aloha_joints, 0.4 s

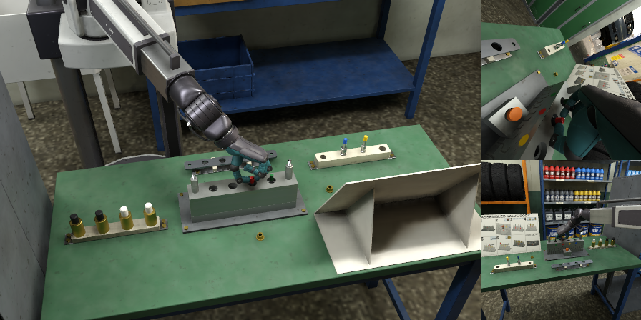R joints -23 81 113 31 -51 -87, 650 338 104, 38 -4 -92, 2 100 -3, 0, tips 18 33 105, 19 60 104, 7 33 71, -8 29 65, -18 31 57. Torso joints 715. Base. Camera 1531 130 1014, -72 14 -68, 21 98 -1
[-0.409, 1.406, 0.113, 0.546, -0.884, -1.521, 0.00, 0.018, 0.033, 0.105, 0.019, 0.060, 0.104, 0.007, 0.033, 0.071, -0.008, 0.029, 0.065, -0.018, 0.031, 0.057, 0.715, 0.000, 0.000, 0.000]

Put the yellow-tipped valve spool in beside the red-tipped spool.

[-0.410, 1.424, 0.111, 0.538, -0.899, -1.508, 0.13, 0.017, 0.023, 0.105, 0.017, 0.071, 0.105, 0.006, 0.035, 0.084, -0.009, 0.031, 0.076, -0.018, 0.033, 0.066, 0.715, 0.000, 0.000, 0.000]
